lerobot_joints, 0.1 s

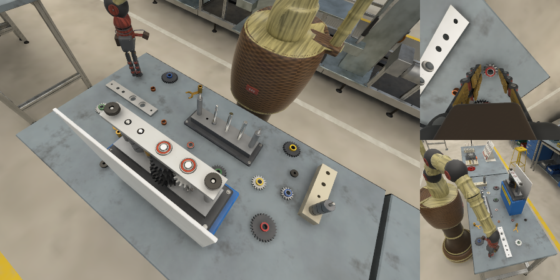R joints 56 43 33 70 0 33 -11, 391 -538 40, 0 0 -100, -71 -71 0, 44. Torso joints 416. Base. Camera 839 164 675, -46 -24 -86, -58 81 8
{"j1.pos": 56.2, "j2.pos": 43.4, "j3.pos": 33.0, "j4.pos": 70.2, "j5.pos": 0.0, "j6.pos": 33.5, "j7.pos": -11.1, "grip.pos": 34, "t1.pos": 416.4, "forward.pos": 0.0, "left.pos": 0.0, "turn_left.pos": 0.0}

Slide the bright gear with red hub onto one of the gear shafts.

{"j1.pos": 56.2, "j2.pos": 43.6, "j3.pos": 33.3, "j4.pos": 70.2, "j5.pos": 0.0, "j6.pos": 32.7, "j7.pos": -11.1, "grip.pos": 34, "t1.pos": 416.5, "forward.pos": 0.2, "left.pos": 0.2, "turn_left.pos": 0.0}
